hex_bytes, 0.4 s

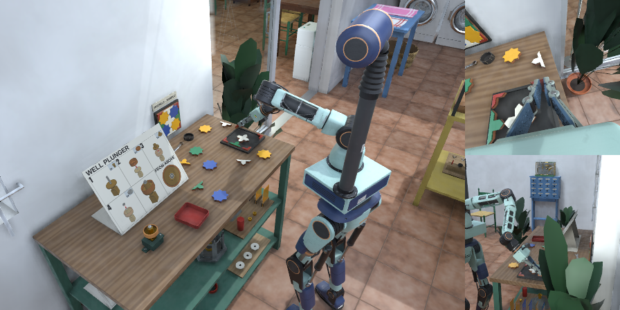R 50 1093 1730, -61 68 40, 56 1 83, 9. Base. Camera 1153, 0 61 80, 100 0 0

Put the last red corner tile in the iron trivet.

7DD8078177FB8277FAFFF800800800
